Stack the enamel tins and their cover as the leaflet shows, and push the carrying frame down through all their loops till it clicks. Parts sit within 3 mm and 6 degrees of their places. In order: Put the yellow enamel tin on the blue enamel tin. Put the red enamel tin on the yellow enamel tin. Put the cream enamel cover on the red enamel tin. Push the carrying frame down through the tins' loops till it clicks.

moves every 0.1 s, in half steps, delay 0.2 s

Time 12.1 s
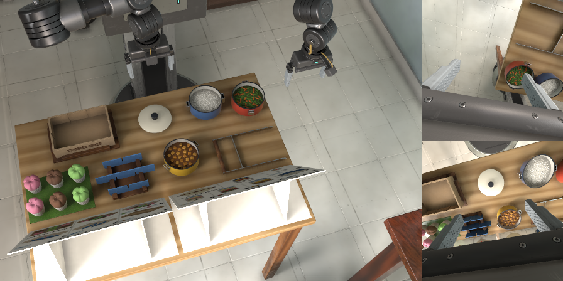C561 R469801473500600500596500529110e411728453 L589814478500600500404500471110e596722537

hold
B503500506
B511500521
L502500500 B521501539
L506504498 B528501551
R508502496 L508506498 B530501553
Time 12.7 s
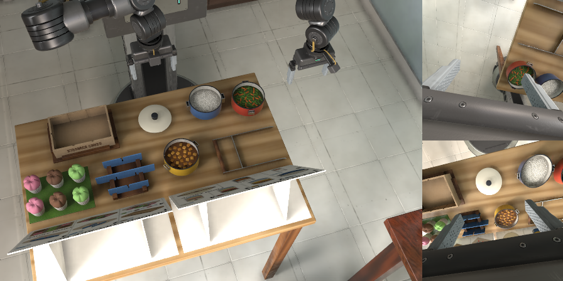C561 R475800470500600500594500534110e419728446 L595813482501600500406500466110e599722541

R504500500 B526501548
B518501534
hold
R492498504 L492494502
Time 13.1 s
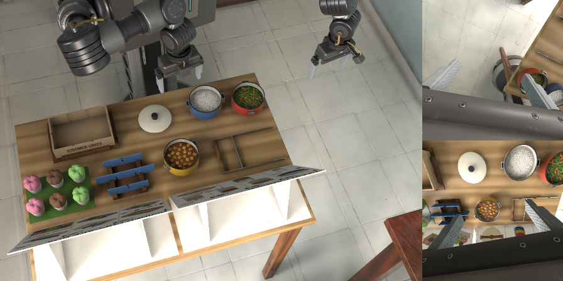C561 R493801462500600500589500546110e437728434 L610815490500600500411500454110e605722549

hold
R496500498
hold
hold
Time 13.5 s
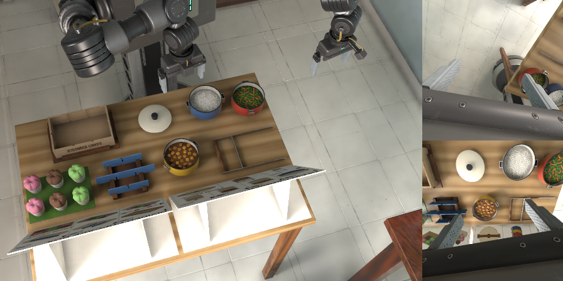C561 R493801463500600500588500547110e440728432 L609814491500600500412500453110e605722550

hold
hold
hold
hold
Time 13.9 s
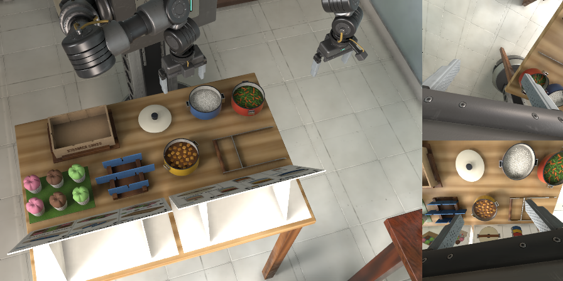C561 R493801462500600500588500547110e440728432 L610814491500600500412500453110e605722550

hold
R500494500 L500494500
R500482500e500482500 L500480500e500482500
R498464500e500464500 L498464500e500464500
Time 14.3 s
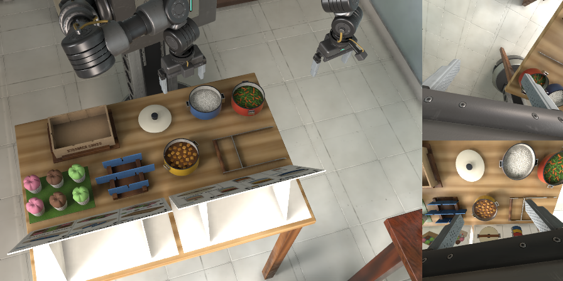C561 R493801462500600500588500547110e440728432 L610814491500600500412500453110e605722550

R498450500e500452500 L498450500e500452500
R498442502e498448504 L500444502e496448502
R500448502e498452504 L500448500e498452502
R500456500e500456502 L500456500e500458500
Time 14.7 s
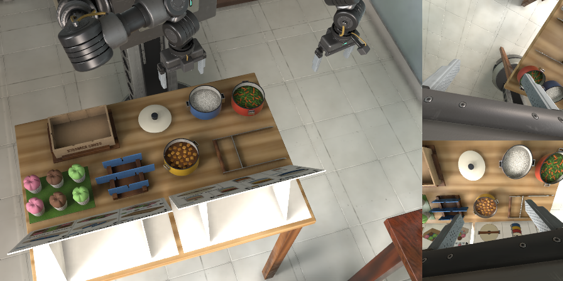C561 R493791462500600500588500547110e440719432 L610804491500600500412500453110e605713551

R500458500e500458500 L500458500e500458500
R500460498e502460500 L500460500e500458500
R500462500e502460500 L500460500e500460500
R500462500e502460500 L500460500e502460500
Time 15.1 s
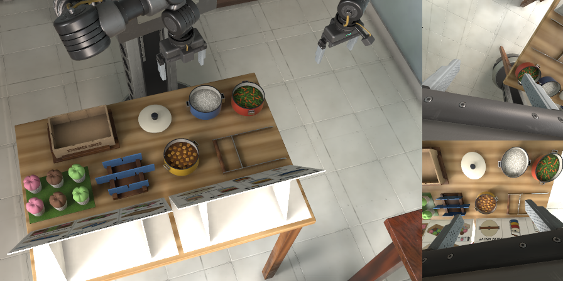C561 R493782462500600500588500547110e440710432 L610795491500600500412500453110e605705551

R500466500e502462498 L500466500e504462498
R500480500e504476496 L500482500e504474498
hold
hold
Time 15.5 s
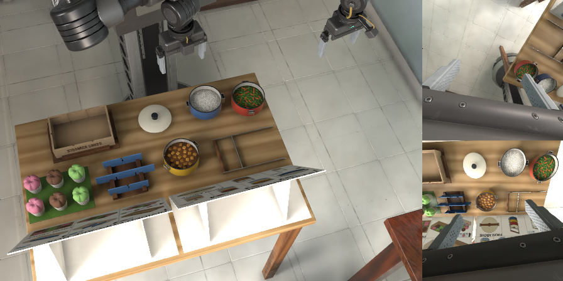C561 R493776462500600500588500547110e440704432 L610789491500600500412500453110e605699550

hold
hold
hold
R503522484500502500460e496498500
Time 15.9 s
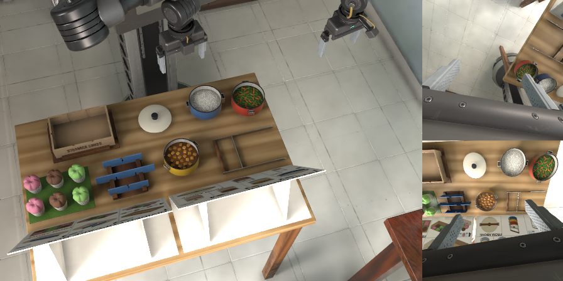C561 R493776462500600500588500547110e440703432 L610789491500600500412500453110e605697550

R510548464500506500460e496498500
R520578443500520500460e500502498
R523596431500534500460e512510498
R525610425500546498460e519538483
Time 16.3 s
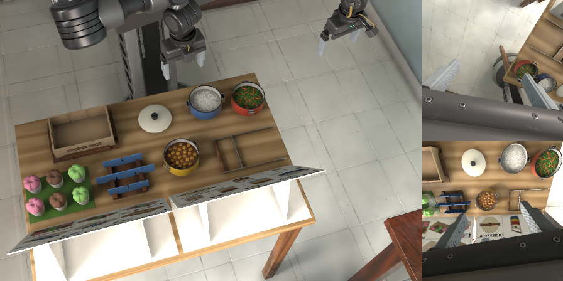C561 R495782458500600500590500544087e440703432 L610789491500600500412500453110e605697550

R525612425500554498460e525568471
R523612429500556498500
R521618431498558498500
R519620437498558498500
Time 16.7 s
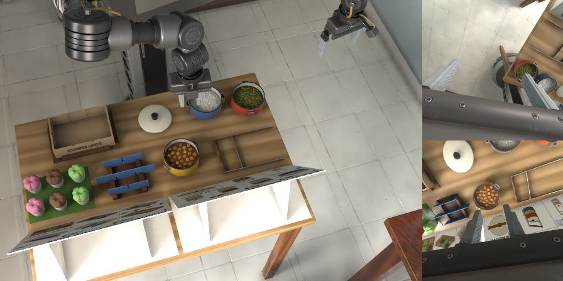C561 R500804443499600501599500512030e444710429 L610789491500600500412500453110e605697550

R520624443498556500500
R516622455500544500500
R513618467500532498500
R505596482498518498500
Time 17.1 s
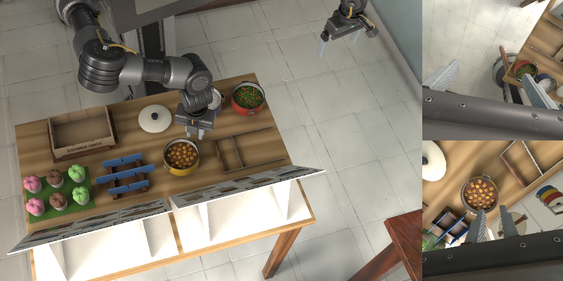C561 R504828431499600500597501474026e449730423 L610789491500600500412500453110e605697550

R502568492
R500536500 L498498502
hold
hold
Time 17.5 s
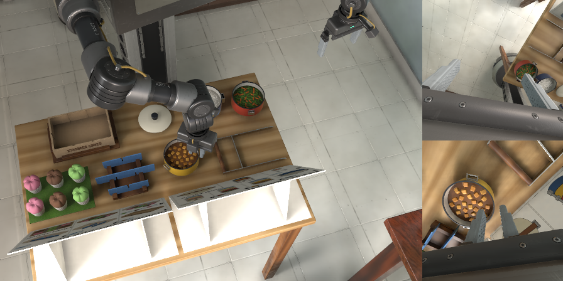C561 R505847427500600500593500464026e452746422 L610789491500600500412500453110e605697550

hold
hold
R502528498
R502554498
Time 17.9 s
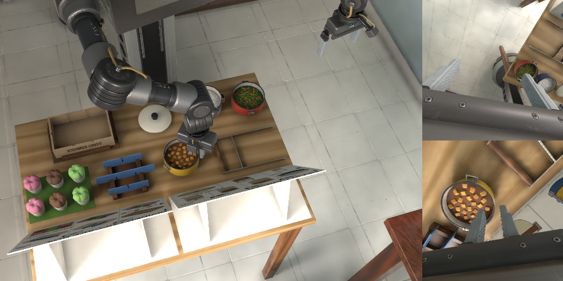C561 R505847427500600500593500464026e452746422 L610789491500600500412500453110e605697550

R500564500
R500552500
R500530500
R500512500
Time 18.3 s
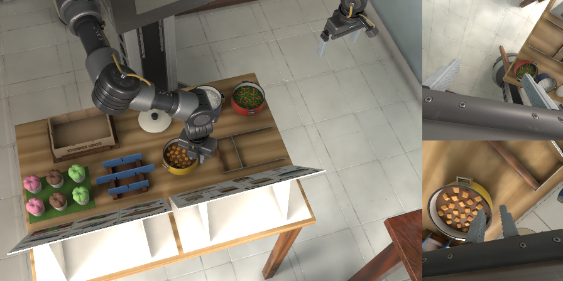C561 R505857427500600500593500464026e454754422 L610789491500600500412500453110e605697550

hold
R502500498500500498474
hold
hold
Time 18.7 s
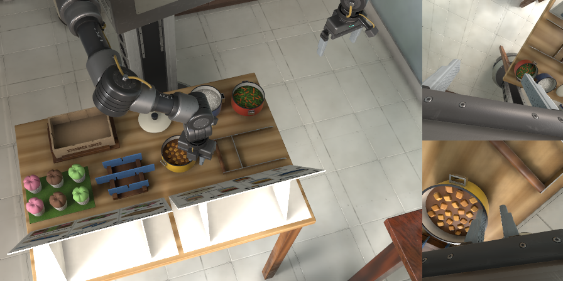C561 R505859427500600500593500463023e454755422 L610789491500600500412500453110e605697550

hold
hold
hold
hold
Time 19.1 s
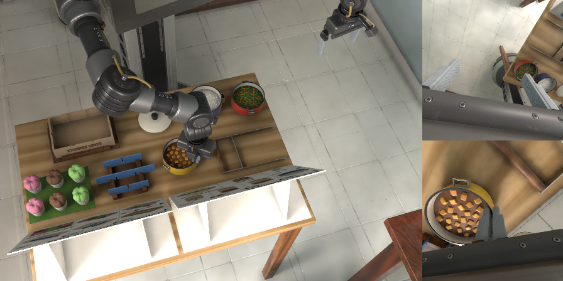C561 R504859428500600500593500463003e454755422 L609789491500600500412500453110e605697550

R506484498
R504464506500502500500
R511436530500506500500
R518422557500514502500
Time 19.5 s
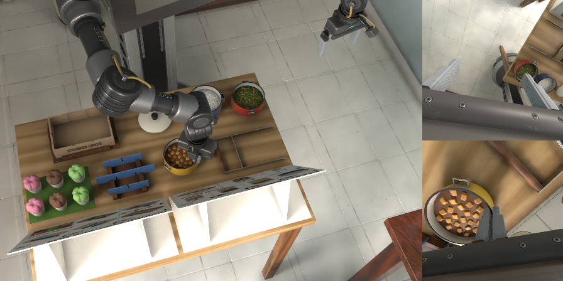C561 R505857427501600500593499463003e454755422 L610789491500600500412500453110e605697550

R527426583500522502500
R532440599500530502500
R537454609502534502500
R537464609502536502500e562480537
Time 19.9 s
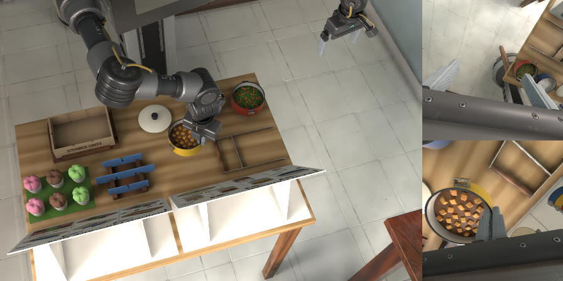C561 R510842442501600500586499450003e459745425 L610789491500600500412500453110e605697550

R535472613502534502500e572476549
R533480613500530502500e574482555
R530490601500520500500
R525500581500510500500
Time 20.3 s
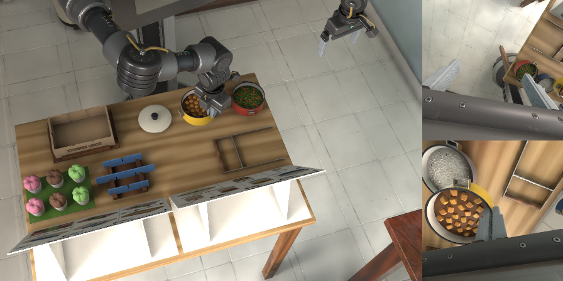C561 R517837462500600500574500433003e468742431 L610789491500600500412500453110e605697550

R514508545502504502500
R505512520
R500508504
hold
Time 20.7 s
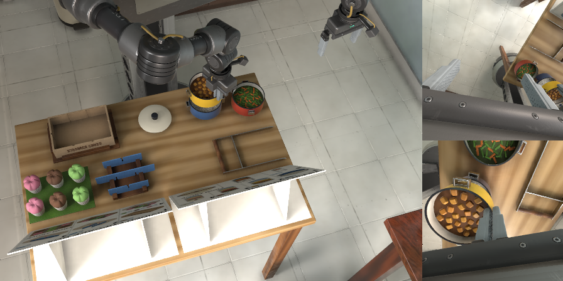C561 R522838476500600500569500427003e480744440 L610789491500600500412500453110e605697550

hold
hold
R494510500502506502500
R490522498502514502500
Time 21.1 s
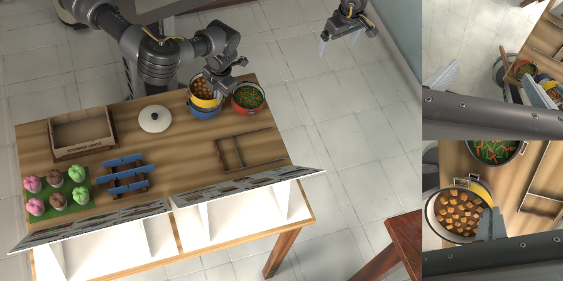C561 R522838476500600500569500427003e480744440 L610789491500600500412500453110e605697550

R490530498502514502500
R494530500502510502500
R498526500
R500518502500502500500
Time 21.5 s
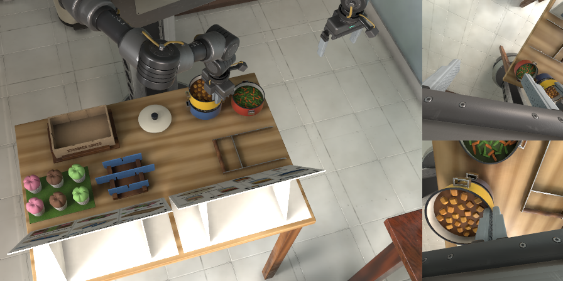C561 R520843476499600501563501422003e479748439 L610789491500600500412500453110e605697550

hold
R498502502500500500519
hold
hold
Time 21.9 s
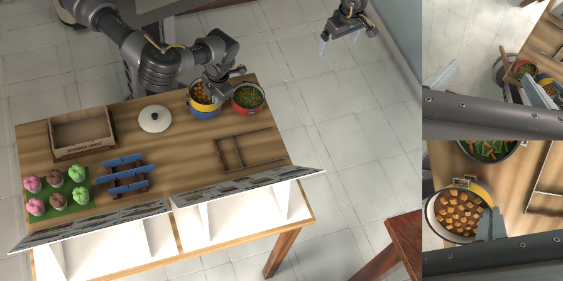C561 R520847476500600500562501421006e480751439 L610789491500600500412500453110e605697550

hold
hold
hold
R502476500500510500503
R506454502500524500500
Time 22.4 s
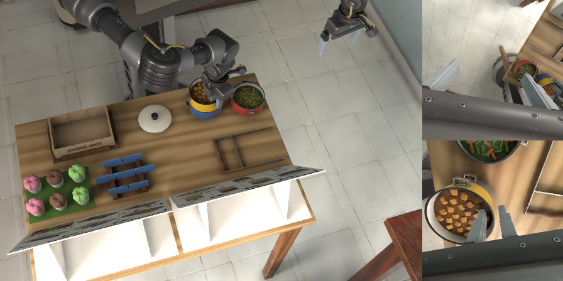C561 R520847476499600501562501421022e480751439 L610789491500600500412500453110e605697550

R516448507500558500500e508452512
R527462515500590500500e517462519
R537482518498606500500
R541498518498610500500e531502533
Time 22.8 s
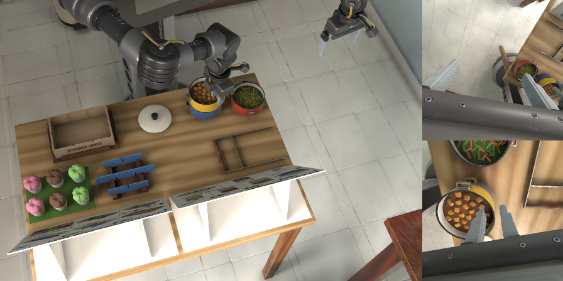C561 R522840476500600501545501411025e480746440 L610789491500600500412500453110e605697550

R541512518500610500500e531512533
R539518516500610500500e527528527
R539528518500606500500e527540527
R537532518498596500500e531524535
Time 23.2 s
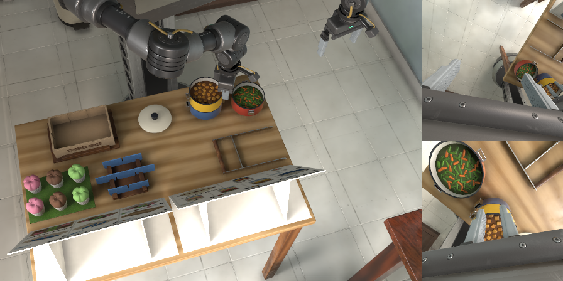C561 R530839480500600500462500407025e487747447 L610789491500600500412500453110e605697550

R527534513498564500500e525518527
R516528507498530498500
R506518502500508498500
R500506500
